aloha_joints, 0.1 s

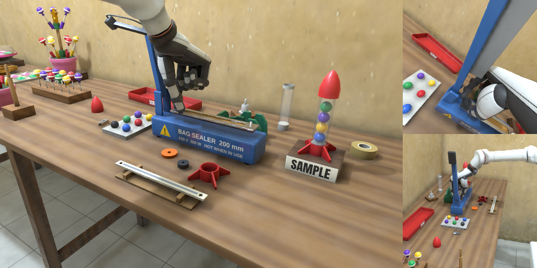R joints 25 9 94 5 51 -45, 654 -196 102, 0 0 -100, 100 -5 0, 1, tips 2 48 176, 41 78 178, 9 63 99, -14 59 88, -31 58 79. Torso joints 262. Base. Camera 59 -600 344, 79 45 -42, 49 -87 0
[0.429, 0.159, 1.633, 0.091, 0.887, -0.778, 0.01, 0.002, 0.048, 0.176, 0.041, 0.078, 0.178, 0.009, 0.063, 0.099, -0.014, 0.059, 0.088, -0.031, 0.058, 0.079, 0.262, 0.000, 0.000, 0.000]

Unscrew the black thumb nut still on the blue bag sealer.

[0.429, 0.161, 1.631, 0.091, 0.889, -0.782, 0.09, 0.011, 0.038, 0.176, 0.032, 0.087, 0.178, 0.009, 0.063, 0.098, -0.014, 0.059, 0.089, -0.030, 0.058, 0.078, 0.262, 0.000, 0.000, 0.000]
